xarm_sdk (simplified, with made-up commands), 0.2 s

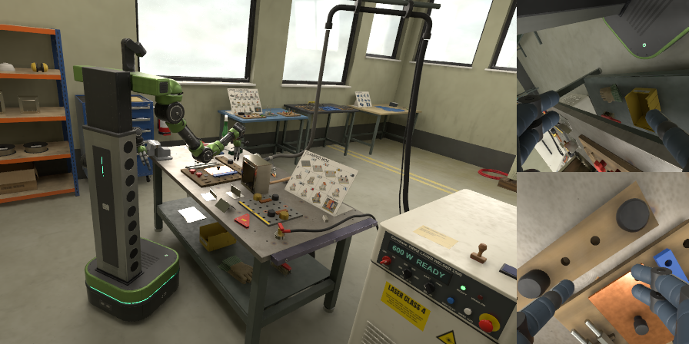R 691 -330 863, -1 0 -100, -85 -52 1, 59, tips 0 -39 146, 12 37 146, -12 37 147. L 252 97 823, -31 -66 -69, 68 35 -64, 89, tips 0 54 145, 12 -53 147, -12 -53 147. Base. Camera -1273 -1316 1617, 86 35 -36, 41 -91 10
right.set_servo_cartesian([691.4, -330.0, 863.1, 179.5, 0.0, -58.6])
right.set_gripper_position(396)
right.move_thumb(0.0, -38.6, 145.9)
right.move_index(11.5, 37.0, 146.5)
right.move_middle(-11.5, 37.5, 146.8)
left.set_servo_cartesian([251.6, 96.8, 822.8, -136.9, 19.7, 134.8])
left.set_gripper_position(603)
left.move_thumb(0.0, 53.8, 144.9)
left.move_index(11.5, -52.6, 146.6)
left.move_middle(-11.5, -52.8, 146.5)
base.move(0.0, 0.0, 0.0)

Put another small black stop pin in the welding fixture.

right.set_servo_cartesian([746.7, -275.6, 860.9, 180.0, -0.2, -57.3])
right.set_gripper_position(395)
right.move_thumb(0.0, -38.2, 145.5)
right.move_index(11.5, 37.2, 146.5)
right.move_middle(-11.5, 37.8, 146.9)
left.set_servo_cartesian([251.5, 96.8, 822.5, -136.8, 19.8, 134.8])
left.set_gripper_position(602)
left.move_thumb(0.0, 53.7, 145.0)
left.move_index(11.5, -53.0, 146.7)
left.move_middle(-11.5, -53.1, 146.6)
base.move(-0.1, -0.1, 0.0)
